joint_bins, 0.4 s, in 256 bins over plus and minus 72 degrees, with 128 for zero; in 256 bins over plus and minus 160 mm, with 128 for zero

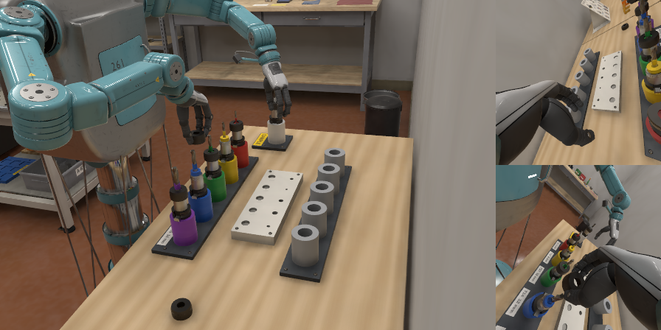R joints 70 48 -83 127 74 -55 -2, 327 -75 240, 0 -1 -100, 17 98 0, 33, tips 16 22 124, 25 70 126, 7 71 126. L joints 65 64 -82 110 72 -42 2, 444 235 193, 0 0 -100, -70 71 0, 50, tips 15 -14 124, 24 -79 125, 6 -79 125. Torso joints 476. Base. Camera 805 -1007 702, -31 83 -47, 95 32 -6

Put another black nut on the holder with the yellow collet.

128 95 123 114 111 123 150 48 127 127 128 128 129 128 127 129 128 128 128 128 128 128 128 129 133 128 128 128 128 128 128 128 128 128 128 128 128 128
